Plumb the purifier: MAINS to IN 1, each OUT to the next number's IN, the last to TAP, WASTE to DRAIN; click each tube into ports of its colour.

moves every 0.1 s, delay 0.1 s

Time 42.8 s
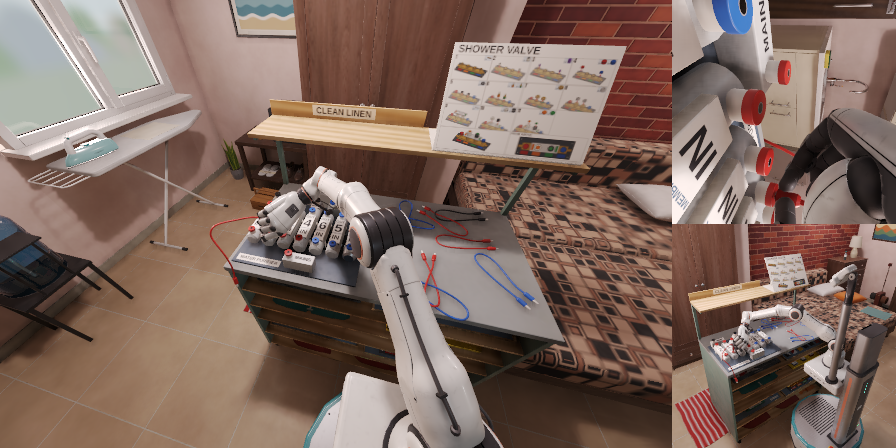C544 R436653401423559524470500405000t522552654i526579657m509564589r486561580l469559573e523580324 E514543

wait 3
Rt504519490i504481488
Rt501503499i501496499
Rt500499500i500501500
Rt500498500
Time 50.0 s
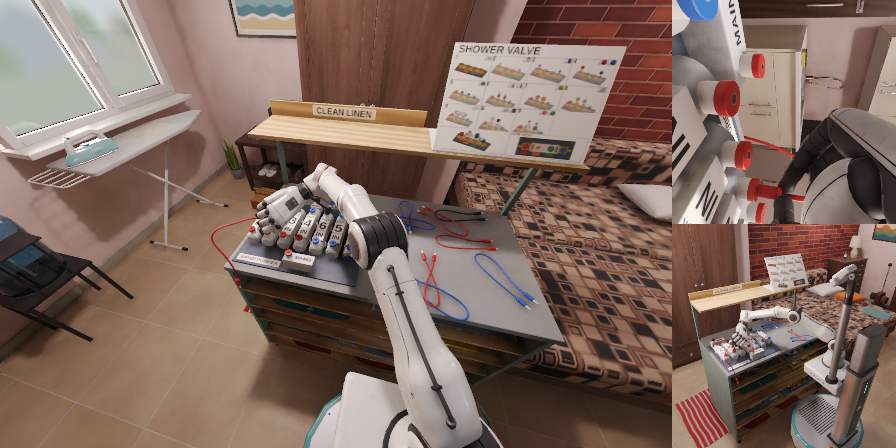C544 R434648401421558518470488405000t524554655i526576656m510564589r486561580l469559573e523586327 E514543

hold
Ri506473481
Rt504518489i504485489m500500503r500499502l501499502
Rt502499497i500504497m499499507r500497509l501497508
Rt501487501i498516500m499498514l501497510
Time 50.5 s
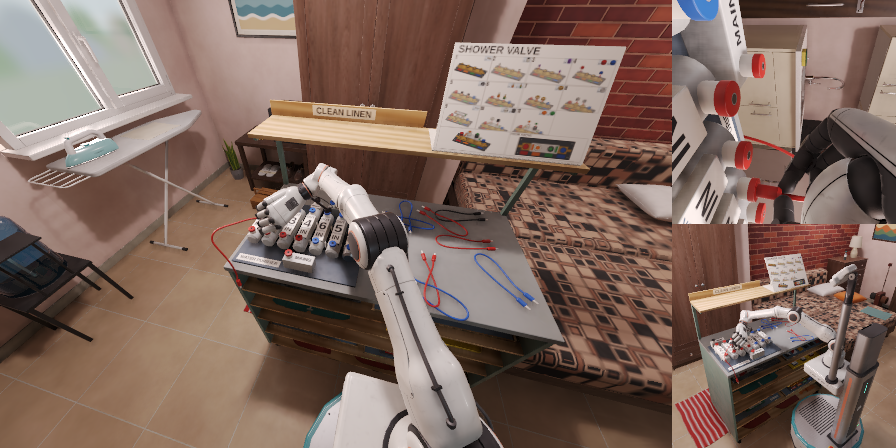C544 R434648401420558518470488405000t524554655i526577656m510564591r486560581l469558574e523586327 E514543

Rt501484502i498517501
Rt499487501i498514502r500500503l501499505
Rt499496500i499504501m500500503r500500503l501500502
Ri500499500m500500502r500500503l501500502
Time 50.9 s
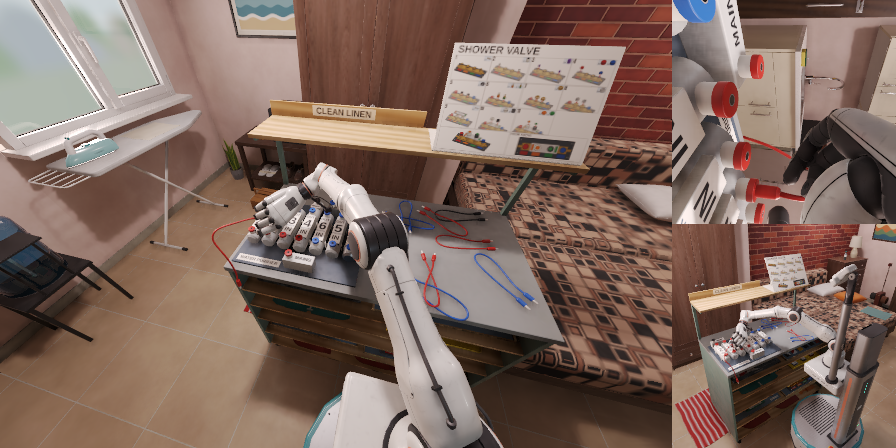C544 R434648401421558518470488405017t524539655i524594656m509562603r486558589l469556583e523586327 E514543

R502498499m500500502r500500503
R506494498t500501500
R511489497
R517485496
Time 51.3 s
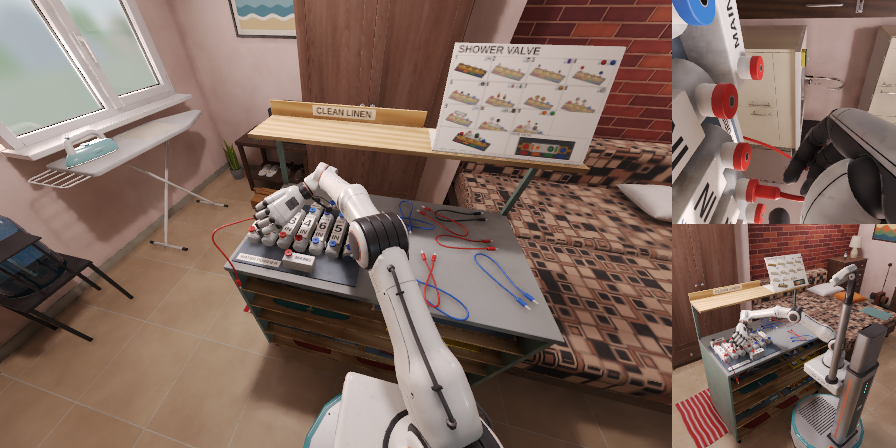C544 R436646401421558518470488405016t524540655i524593656m509562605r486558593l470555585e524584326 E514543

R520484495
R521484494
R521484494
R521484494
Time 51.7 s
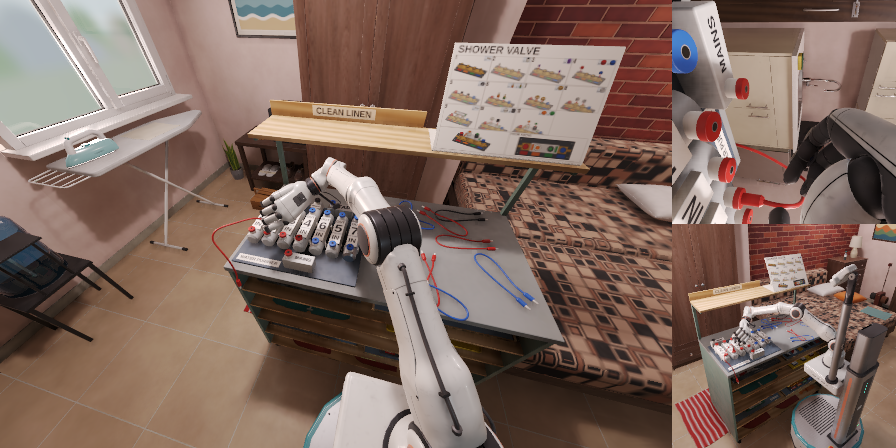C544 R444640400421558518470488405016t524540655i524593656m509562605r486558593l470555585e529577323 E514543

R521484494
R521484495
R518486495
R510491497
